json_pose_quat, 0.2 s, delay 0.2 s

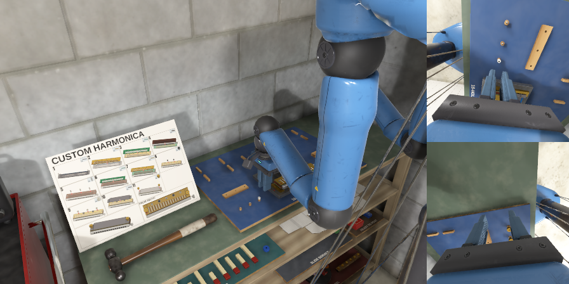R 390 -318 94, 0 0 -100, -100 0 0, 47. L 367 155 70, 0 -1 -100, 100 0 0, 14. Base. Camera -287 726 757, 74 -43 -51, -53 -85 -5
{"right": {"position": [0.390, -0.318, 0.094], "rotation": [0.001, 0.707, -0.708, 0.000], "gripper": 0.047}, "left": {"position": [0.367, 0.155, 0.070], "rotation": [0.004, 0.706, 0.708, -0.003], "gripper": 0.014}, "base": [0.000, 0.000, 0.000]}

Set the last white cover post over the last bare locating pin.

{"left": {"position": [0.366, 0.173, 0.059], "rotation": [0.002, 0.706, 0.708, 0.000]}}
